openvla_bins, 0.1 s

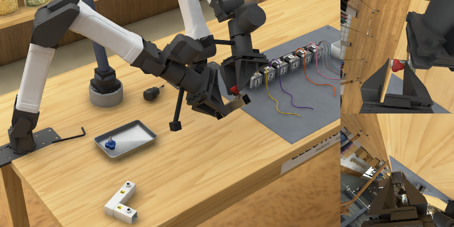R 131 1 1487, 80 42 43, -57 29 77, 25. L 167 -65 1477, 10 97 -22, -52 24 82, 40. Camera 986, 2 -80 -60

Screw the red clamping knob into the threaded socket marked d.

128 128 128 128 128 128 50 128 128 128 139 145 129 86
